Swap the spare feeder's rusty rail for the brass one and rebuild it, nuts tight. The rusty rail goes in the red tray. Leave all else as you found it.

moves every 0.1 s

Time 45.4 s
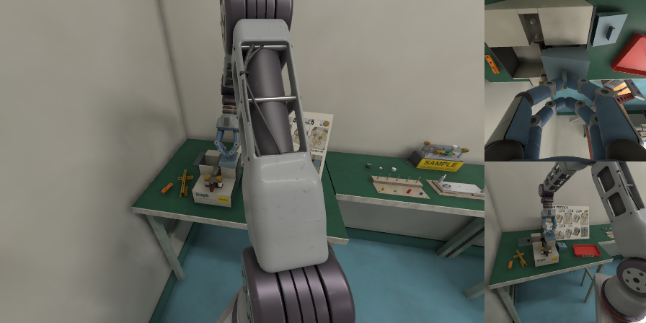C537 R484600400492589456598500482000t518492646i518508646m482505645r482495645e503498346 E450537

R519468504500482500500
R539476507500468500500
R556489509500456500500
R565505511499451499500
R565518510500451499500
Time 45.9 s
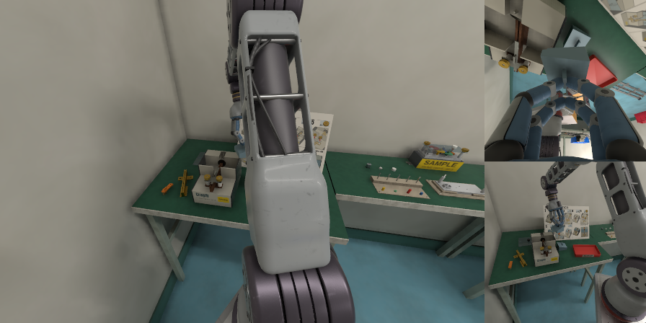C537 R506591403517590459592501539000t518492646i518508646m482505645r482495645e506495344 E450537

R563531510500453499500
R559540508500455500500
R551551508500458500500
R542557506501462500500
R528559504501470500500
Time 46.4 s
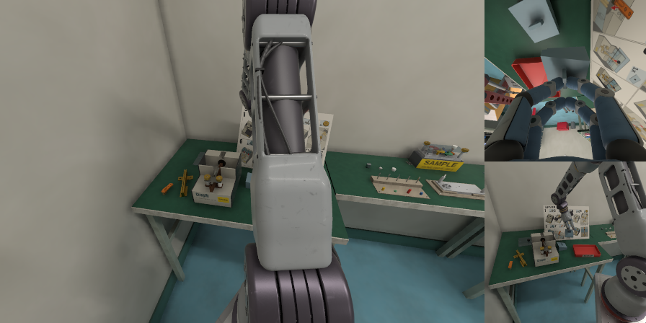C537 R534613408541589482540501592000t518492646i518508646m482505645r482495645e512497346 E450537

R517554501501478500500
R507542500501487500500
R502527500501493500500
R500515501
R500509499
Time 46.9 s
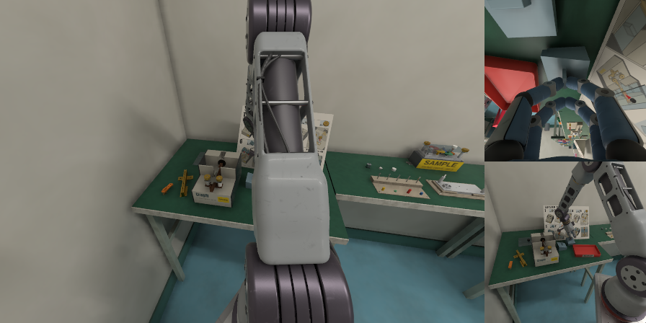C537 R539631409544589492519500598000t518492646i518508646m482505645r482495645e513503353 E450537

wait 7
Rt500508497i500489495m500489495r500511495
Rt500499500i500499500m500499500r500501500
Ri500501500m500501500r500499500
hold
Rt500500499i500500499m500500499r500500499
Rt500499500i500501500m500501500r500499500
Rt500495500i500505500m500505500r500495500
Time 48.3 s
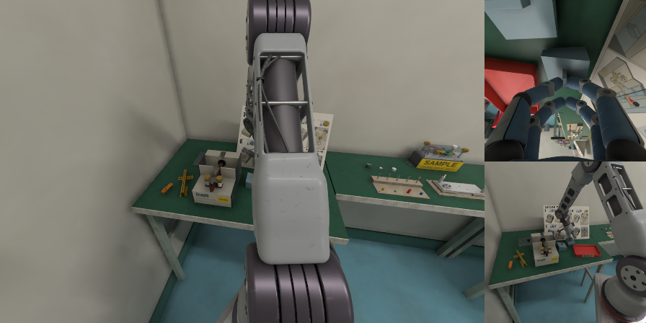C537 R539632409544590492519500598005t518489646i518510646m482507646r482492645e513504353 E450537

R500498500t500490500i500510500m500510500r500490500
R500492501t500488501i500512501m500514501r500486501
R499484500500501501500t500488501i500512501m500515501r500486501
R497474499500504501500t500491501i500510501m500512501r500488501
R492466498500511501500i500506500
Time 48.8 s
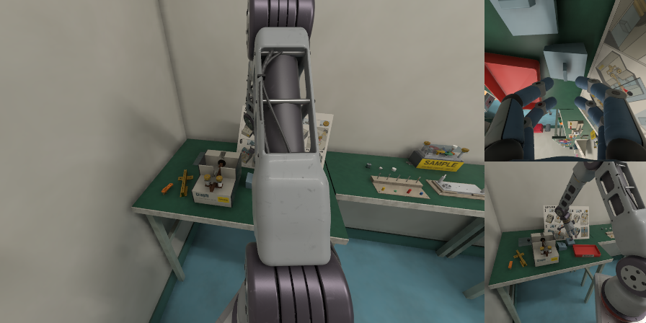C537 R539626408543590491521500598035t518474647i518525647m482525647r482476647e513500350 E450537

R478461494501527501500
R463462490501543502500
R451468486501553502500m500501500
R446476484501556502500
R443484482502556502500
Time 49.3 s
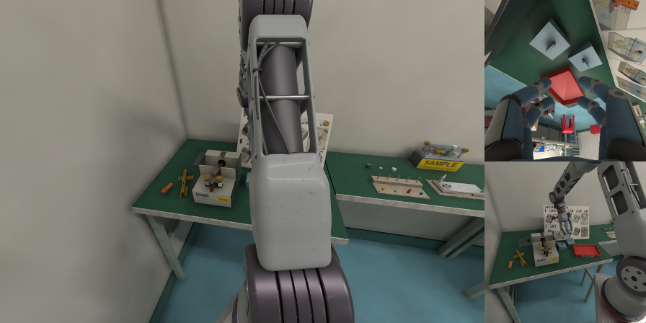C537 R519609402525592468580499560040t518471647i518528647m482528647r482472647e510497346 E450537

R443489482503556502500
R442493481503556501500
R442495480502556501500
R442498480502556500500
R443501480503556500500
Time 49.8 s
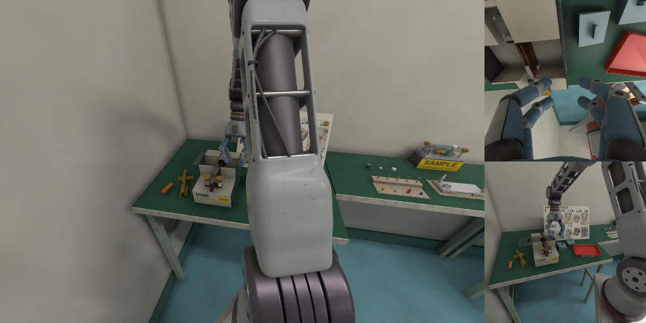C537 R489605393489594467594499467040t518471647i518528647m482528647r482472647e506491338 E450537

R445504481503557499500
R448506481503556499500
R454509483502554498500
R463511485501550498500
R476511491501538499500
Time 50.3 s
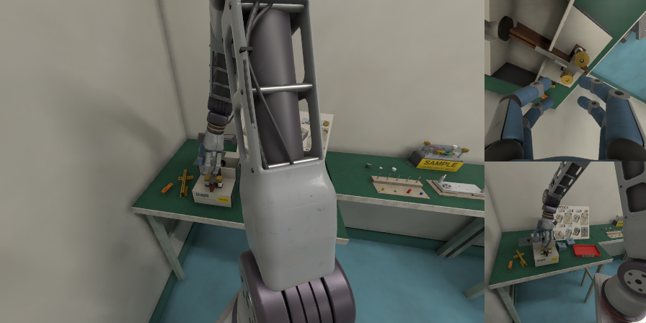C537 R463608385471595492528500404040t518471647i518528647m482528647r482472647e500483325 E450537

R488508495501524499500
R496504499500512500500
R499502499500504500500
hold
hold
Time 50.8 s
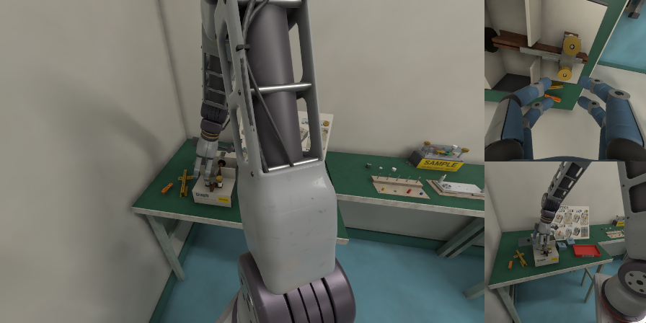C537 R460611384471596499506501400040t518471647i518528647m482528647r482472647e499482323 E450537

hold
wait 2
R501505501t500504500i500497500m500496500r500504500
R501510501t500508500i500493500m500493500r500507500
R501512500t500511500i500490500m500490500r500510500
R500510500t500506500i500489500m500490500r500507500
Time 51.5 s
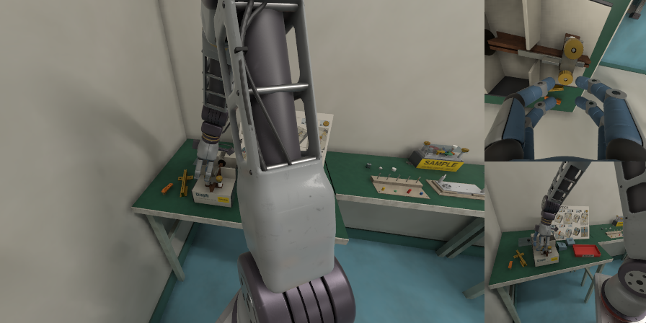C537 R460613384471596499506500400030t518477647i518524647m482524647r482477647e499484325 E450537

R500506500t500506500i500495500m500495500r500505500
R500503500t500502499i500499499m500499499r500502499
Rt500506498i500492497m500494498r500507498
Rt500510496i500486495m500488495r500512495
Rt500511495i500483493m500486494r500514494
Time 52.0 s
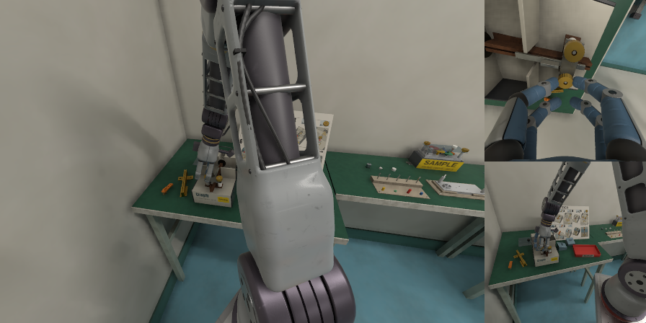C537 R460615384471596499506501400019t518483647i518518646m482512645r482488645e498484326 E450537

Rr500510496
Rt500512496i500482494m500494498r500506498
Ri500483494
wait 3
R500500499500487500500t501511496i500485495m500497499r500503499
R501500497500472500500t501510496
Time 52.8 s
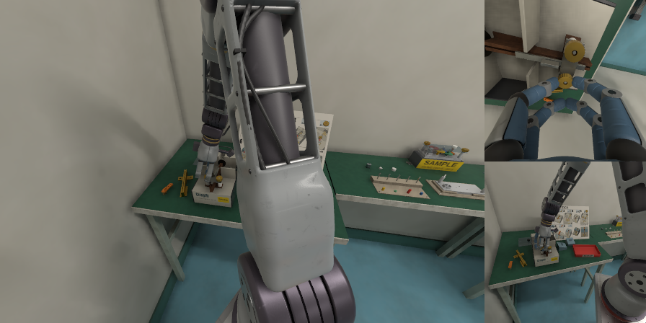C537 R460615384471596497512501401018t518484647i518518646m482506643r482494643e498485326 E450537

R502500496500458500500t500510496i500486495m500498499r500502499
R503500495500448500500i500486495
R504501496500443500500i500487496m500499500r500501500
R505500496500442500500
R506500497500442500500t500510496
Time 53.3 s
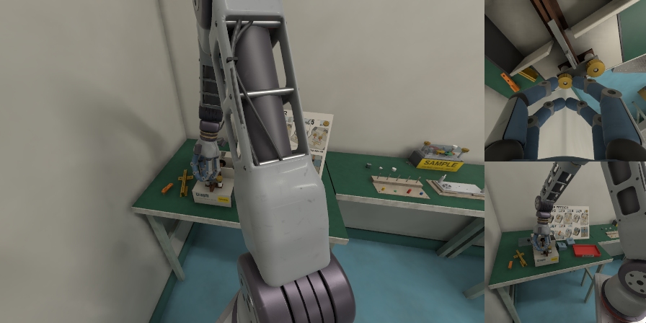C537 R462615381484596476585501447018t518483647i518518647m482507643r482493643e495489333 E450537

R506500498501441499500
R506500500501441499500t500510496i500488496
R506500501500442500500i500489496
R506500503500442500500
R506501504500442500500
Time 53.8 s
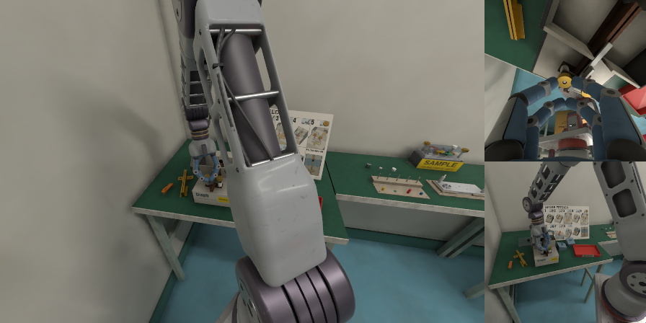C537 R466615381512596475589500546018t518482647i518517646m482507643r482493643e488491333 E450537

R505501505500442499500
R504500506500442499500t500512496i500488496m500497499r500503499
R502500506500441500500m500496498r500504498
R501500506500442500500t500513495
R500500506501442500500
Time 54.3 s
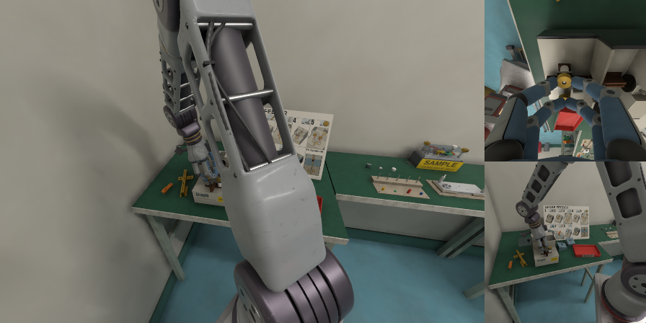C537 R468615384528596498506500600018t518482647i518516646m482506643r482493643e484489327 E450537

R499500506501442500500m500497499r500503499
R498500506501442500500t500512496i501488496m500498499
R497500506500442500500
R496500504500443500500
R496500503500445500500
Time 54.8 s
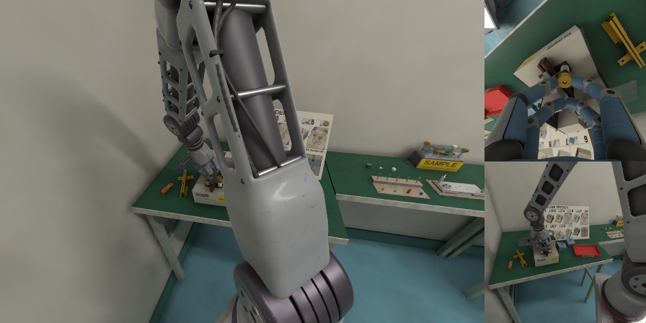C537 R466615387516596524417500556018t519483647i518517647m482507643r482494643e488484320 E450537

R496500502501452500500t499511496i501488495m500498499r500501499
R496500502501459500500t499509497i501488496m500499500
R496500501500463500500i501489496m500501500r500499500
R497500501500466500500t500508497i501490496
R497501500500470500500i501490496
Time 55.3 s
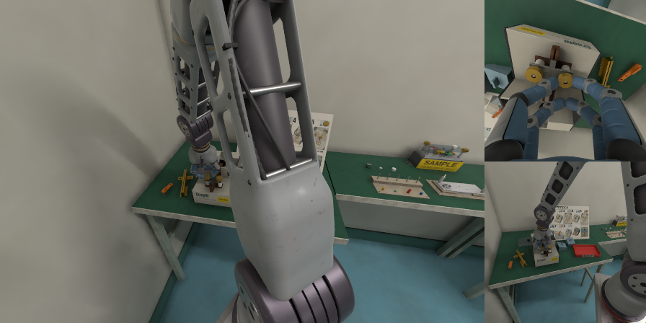C537 R464615388496596529401500486018t518484647i518518647m482508643r482492643e493481317 E450537

R497500500500472500500i501489496m500499500
R497500499500472500500t500509496i501486495m500497499r500503499
R497500499500472501500t500511496i501484495m500495498r500504498
R497500499500471500500i501484494
R498500498500471500500i501485495
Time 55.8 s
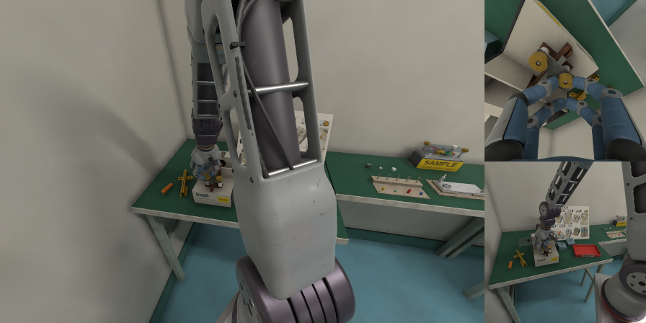C537 R462615388483595524420500440018t519484646i518518647m482506643r482493643e496481319 E450537

R498500498500470500500t499510496i502486495m500498499r500503499
R498500498500469500500t499509496i502486495r500502499
R498501497500466500500i502487496r500502500
R498500497500470500500t500509497i502487496
R499500499500483500500t500510496i502485495m500497499r500503499
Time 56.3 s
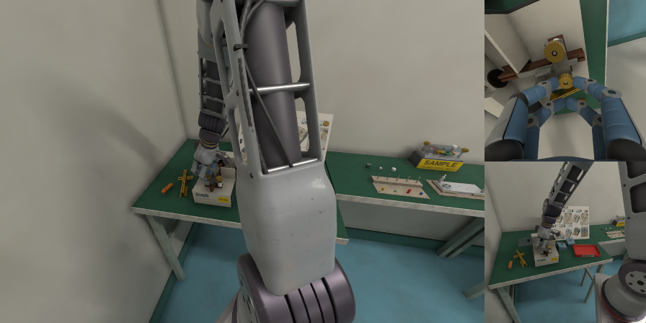C537 R461615386473596512462501408018t518484646i518518647m482507643r482493643e498482322 E450537

Ri502485494
Ri502486495
Ri502486495m500498499r500502499
R500500500500501500500t500505498i501492497m500499499r500501499
R500499500500505500500t500501500i500499500m500499500r500501500
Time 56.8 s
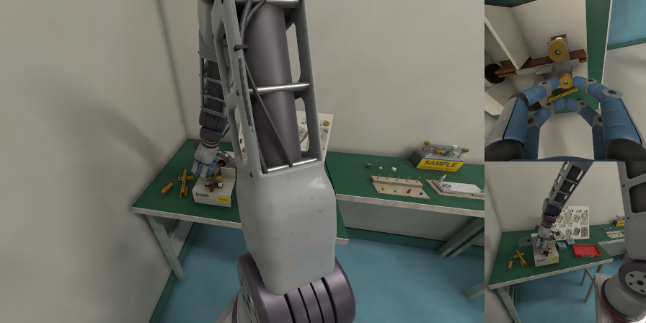C537 R461615386473596511465501406019t518484646i518519647m482507643r482493643e498482322 E450537

R501498501500514500500t500499500i500501500m500501500r500499500
R502497502500526500500
R502496503500534500500t500499500i500501500m500501500r500499500
R502496503500534500500m500502500r500498500
R502498502500531500500t500496499i500504499m500504500r500496500
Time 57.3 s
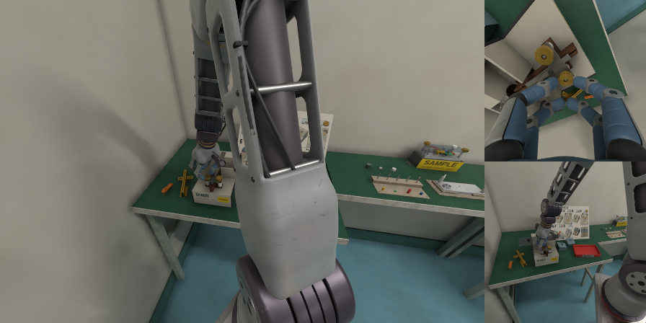C537 R462613387480596522426500433023t518482647i518521647m482509643r482491643e497481318 E450537

R502500502500529500500t500497500i500503500m500509502r500491502
R502500502500529500500i500501500m500510503r500490503
R502500502500529500500t500499500i500499500m500508502r500492502
R503499501500529500500m500505502r500495502
R503500501500529500500m500503501r500497501
